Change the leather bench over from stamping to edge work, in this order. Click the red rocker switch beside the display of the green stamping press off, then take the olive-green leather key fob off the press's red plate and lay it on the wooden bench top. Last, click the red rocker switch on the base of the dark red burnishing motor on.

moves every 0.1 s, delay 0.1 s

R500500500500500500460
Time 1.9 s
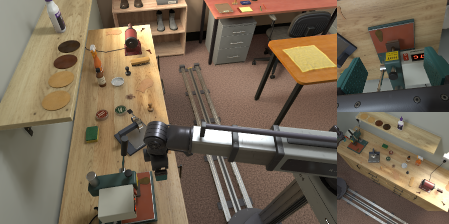C550 R490684340500600500515500401094e515635336

R501500501500500502460
R504500504499500506460
R507499506498500510500
R509498508498500513500
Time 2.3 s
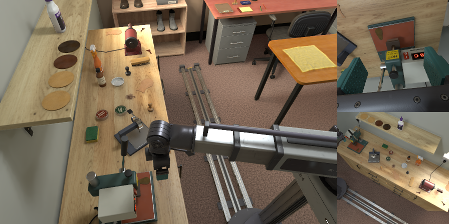C550 R492684341493600499515500401094e520635338

R511496510498500516500
R513494511498500518500
R514491512497500519500
R514489512497500519460
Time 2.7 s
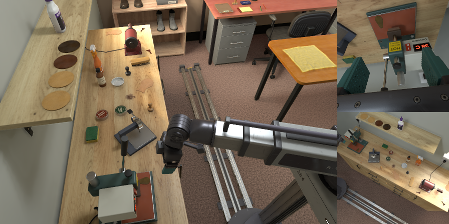C550 R497681346469595495515500401079e536635342

R514488511497500518460
R514487510498500517460
R512488509498500514460
R510490507498500511460
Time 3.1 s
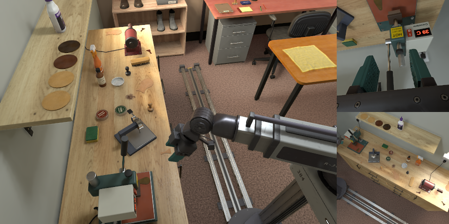C550 R502676350447585492515500401043e552635346

R506493505499501507460
R503497502500501503466
hold
R500500500
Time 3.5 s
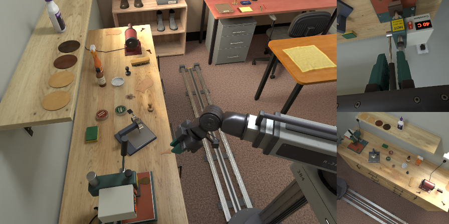C550 R504674351442581492514500401007e556635347

hold
hold
R500503500e500503500
R500508500e500508500
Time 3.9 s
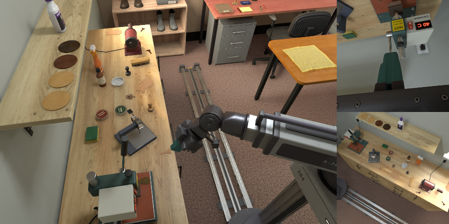C550 R504675351442581492514500401000e556635347

R500514500e500514500
R500519500e500519500
R500523500e499522500
R500528500e498523500
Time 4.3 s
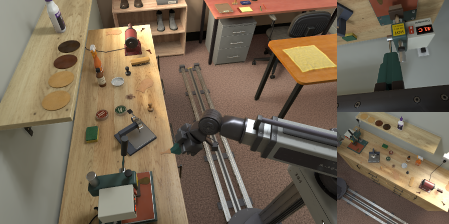C550 R504682351442581492514500401000e556643347

R500529500e497523500
R500528500e498523500
R500528500e499523500
R500527500e499523500
